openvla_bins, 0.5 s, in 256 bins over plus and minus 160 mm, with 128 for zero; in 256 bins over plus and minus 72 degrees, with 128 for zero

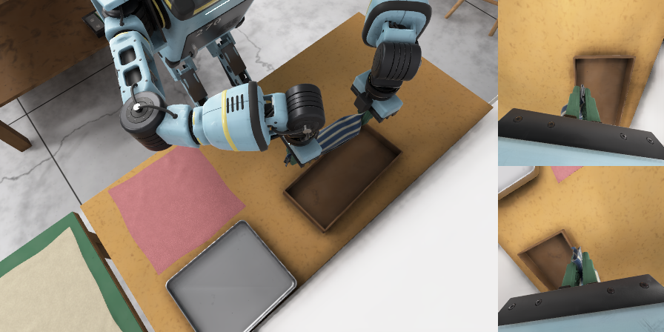R 108 -21 743, 3 39 92, -48 -80 36, 7. L 293 -123 782, 4 38 92, 48 80 -35, 7. Base. Camera 796, -4 -39 -92

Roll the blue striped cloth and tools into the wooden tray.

143 156 113 127 119 109 11 122 131 126 127 121 109 9 128 128 128
